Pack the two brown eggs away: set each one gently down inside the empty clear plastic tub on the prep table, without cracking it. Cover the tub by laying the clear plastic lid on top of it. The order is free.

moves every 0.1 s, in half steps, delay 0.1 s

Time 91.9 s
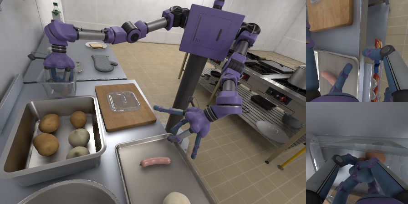C536 R403616407502594467547528584033t500492675i486500653m498544692r525500613 L547622362440579507535519592045t500532679i643500660m500468679r354500658

hold
hold
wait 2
Rt500496500m500499500
Rt500494502m500499500
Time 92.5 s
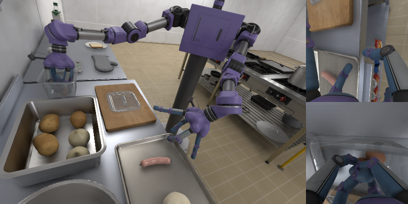C536 R403616407502594467547528584033t500492675i486500653m498545692r525500613 L547622362440579507535519592045t500532679i643500660m500468679r354500658

Rm500499500
Rt500494501m500500499
Rt500494501m500501500
Rt500494501m500501500
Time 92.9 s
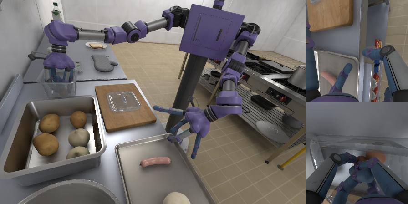C536 R403616407502594467547528584038t500486677i486500653m498544691r525500613 L547622362440579507535519592045t500532679i643500660m500468679r354500658

Rt500498500
Rt500501499
hold
Rt500502498
Rt500502498
Rt500502498
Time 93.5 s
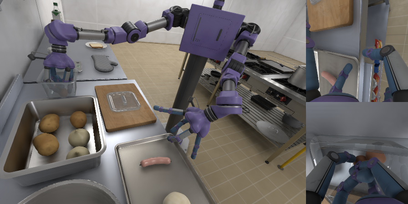C536 R403616407502594467547528584042t500484675i486500653m498545691r525500613 L547622362440579507535519592045t500532679i643500660m500468679r354500658

R500498500t500503498 L500498500
R502488502t500503498 L502486500
R501476504 L506472499
R501460504t500502498 L516458501
R502448502t500499499 L528450501
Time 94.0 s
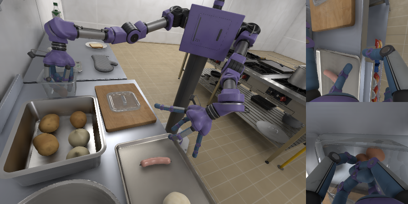C536 R403612407502594467547528584039t500487672i486500653m498545691r525500613 L548618362440580507535519592045t500532679i643500660m500468679r354500658

R502434500 L550450504
R500426500 L568452507502502500500
R500422498t500500499 L582452509
R500422498t500501499 L585452510
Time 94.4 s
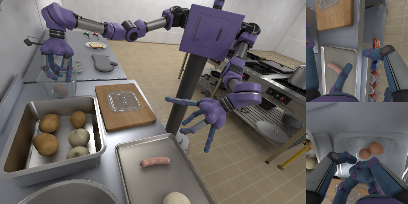C536 R404598407502594467547529583040t500486672i486500653m498545691r525500613 L559607363440579507535519592045t500532679i643500660m500468679r354500658

R500428498t500501499 L583456512
R500436498t500501499 L577458511
R498444498t500501499 L571462510
R498452498t500501499 L564466507
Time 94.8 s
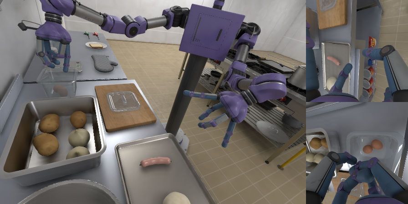C536 R404583407502594467547529584038t500487670i486500653m498545691r525500613 L577598365439579506535519592045t500532679i643500660m500468679r354500658

R500460498t500501499 L556472507
R500468498t500501499 L550476506
R500482498t500501499 L540478505500500500500
R500494500t500501499 L530482503
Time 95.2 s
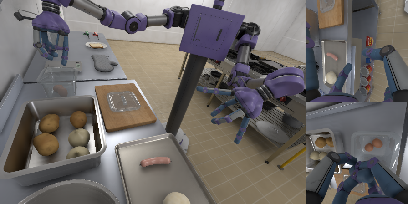C536 R403575407502594467547529584037t500488669i486500653m498545691r525500613 L588592367440579507535519592045t500532679i643500660m500468679r354500658

Rt500501499 L518490503
Rt500501499
Rt500501498
Rt500501499
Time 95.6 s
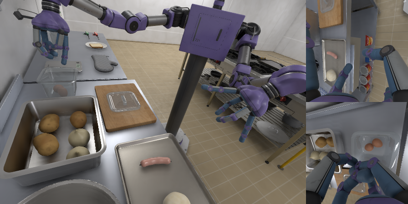C536 R403574407502594467547528584035t500490668i486500653m498545691r525500613 L592590367440579506535519592045t500532679i643500660m500468679r354500658

Rt500495501m502503500
hold
Rt500491505m502503500
Rt500487508m501503500
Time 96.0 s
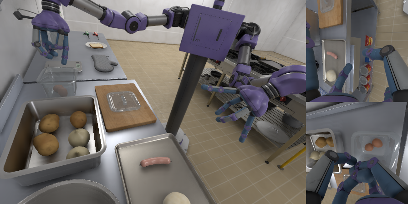C536 R403574407502594467547528584042t500486668i486500653m500547691r525500613 L592590367440579507535519592045t500532679i643500660m500468679r354500658

Rt500487508m500503500
Rt500487507m500503500
Rt500486506m500503500
Rt500486506m500503500
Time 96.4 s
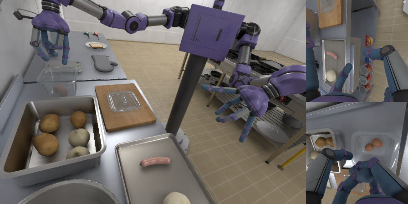C536 R403574407502594467547528584060t500470678i486500653m500550691r525500613 L592590367440579507535519592045t500532679i643500660m500468679r354500658

Rt500485505m500503500
Rt500485504m500503500
Rt500486503m500503500
Rt500488502m500503500
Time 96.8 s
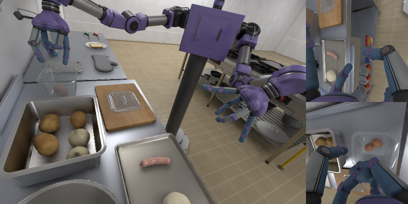C536 R403574407502594467547528584082t500451684i486500653m500553691r525500613 L592590367440579507535519592045t500532679i643500660m500468679r354500658

Rt500488501m500503500
R502500500t500478500m500507499
R518500499500504498500t500479499
R536502500501508496500t500479498m500507499
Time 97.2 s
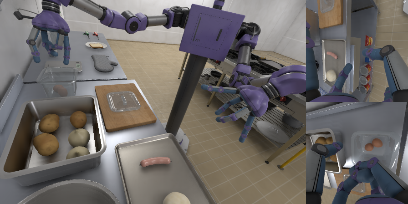C536 R404574407502594467547528583107t500431686i486500653m500558691r525500613 L592590367440579507535519592045t500532679i643500660m500468679r354500658

R555502501503510492500t500481496m500507499
R566502503504512490500t500482496m500506499
R576500505502516490500t500483495m500506498
R584502506502516490500m500506498
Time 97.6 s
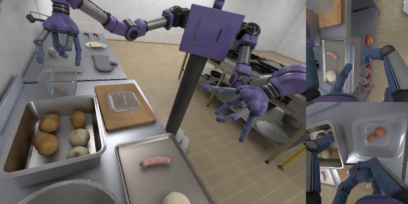C536 R416574407503595468555525579138t500407681i486500653m500565690r525500613 L592590367440579507535519592045t500532679i643500660m500468679r354500658

R590506507502518488500m500506498
R594510505502518488500m500506498
R598516506502520486500m500506498
R600522506502520486500m500506498
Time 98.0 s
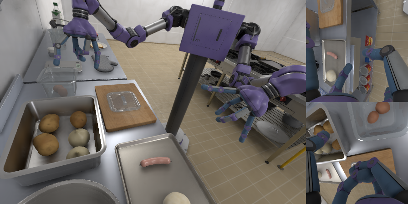C536 R436576408505594468567521571153t500399679i486500653m500571687r525500613 L592590367440579507535519592045t500532679i643500660m500468679r354500658

R600532506503520484500m500506498
R598538506503522484500m500506497
R592542505502522486500m500506497
R588546505504520487500m500507497
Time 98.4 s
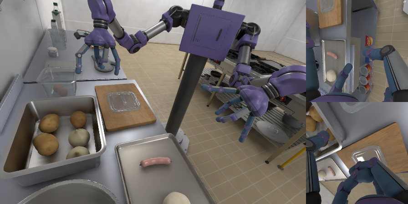C536 R457583409508594467580514559159t500399679i486500653m500578685r525500613 L592590367440579507535519592045t500532679i643500660m500468679r354500658

R580548505504518487500m500510497
R570548504504518487500m500511497
R560544504504516488500m500511497
R550540502504514490500m500510497
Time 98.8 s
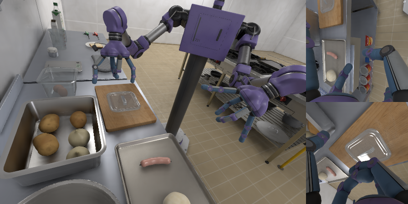C536 R474593410511594468588505547170t500399679i486500653m500589681r525500613 L592590367440579507535519592045t500532679i643500660m500468679r354500658

R542534503503510492500
R534526502503508494500
R520516501
R506504499500502498500
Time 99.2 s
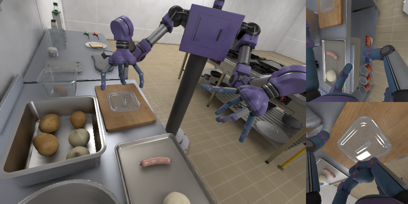C536 R482599411513594469592500540178t500399679i486500653m500597679r525500613 L592590367440579507535519592045t500532679i643500660m500468679r354500658

R500500500
hold
R500502500
R500516500
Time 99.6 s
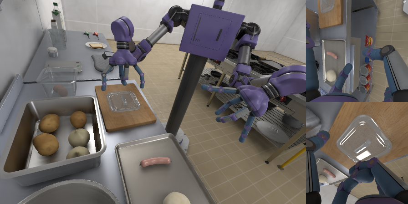C536 R482599411514594469592500540178t500399679i486500653m500597679r525500613 L592590367440579507535519592045t500532679i643500660m500468679r354500658

R502534498
R502546498
R500550500498498500500
R500548500
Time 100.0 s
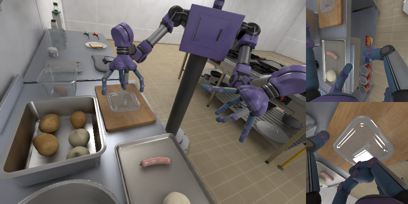C536 R483607410514594469592500540178t500399679i486500653m500597679r525500613 L592590367440579507535519592045t500532679i643500660m500468679r354500658

R500544500
R500534500
R500524500
R500512500
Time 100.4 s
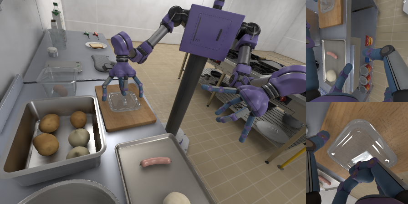C536 R483615410514594469591500541178t500399679i486500653m500597679r525500613 L592590367440579507535519592045t500532679i643500660m500468679r354500658

hold
hold
hold
R500502500
R500504500500502500500
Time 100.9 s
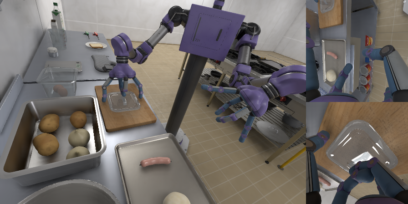C536 R483616410514594468591500541178t500399679i486500653m500597679r525500613 L592590367440579507535519592045t500532679i643500660m500468679r354500658

R500506500
R502508500
R500508500
R500500500
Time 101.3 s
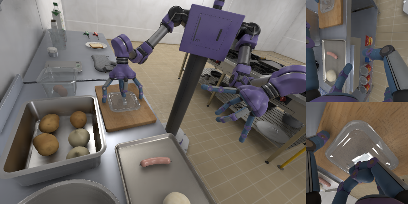C536 R483618411514594468592500540178t500399679i486500653m500597679r525500613 L592590367440579507535519592045t500532679i643500660m500468679r354500658

Rm501501501
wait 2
Rm500499500
hold
Rm500498499
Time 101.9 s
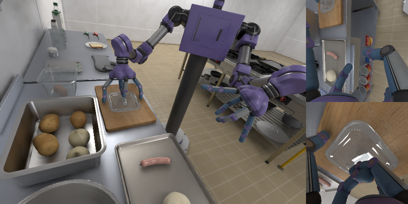C536 R483617410514594468592500540179t500399679i486500653m500597679r525500613 L592590367440579507535519592045t500532679i643500660m500468679r354500658

Rm500498499
hold
R500498500
Rm500501500
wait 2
Rt500518502m500486502
Rt500524503m500484502
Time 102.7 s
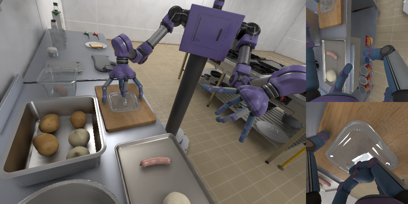C536 R483617410514594468592500540178t500399679i486500653m500597678r525500613 L592590367440579507535519592045t500532679i643500660m500468679r354500658

Rt500523502m500484502
Rt500520499m501484501
Rt500523499
Rt500527498
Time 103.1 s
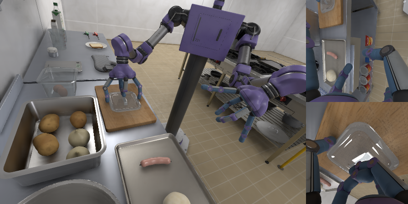C536 R483617410514594468592500540150t500418681i486500653m499587680r525500613 L592590367440579507535519592045t500532679i643500660m500468679r354500658

Rt500526496
hold
Rt500522495
Rt500518495
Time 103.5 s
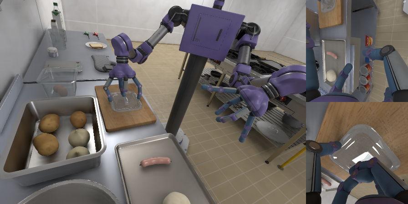C536 R482616410514594468592500540134t500435680i486500653m499588680r525500613 L592590367440579507535519592045t500532679i643500660m500468679r354500658

hold
hold
R500492500
R500476500
